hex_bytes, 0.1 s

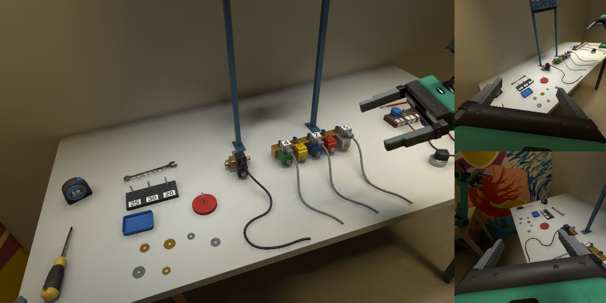R 254 337 472, -94 34 0, -2 -4 100, 110. L -328 313 177, 32 21 93, 85 37 -37, 110. Camera 639, -6 63 78, 100 9 0

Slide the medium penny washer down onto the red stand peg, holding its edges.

8117F792B8127B97F80007FF7FD8057FF800800000
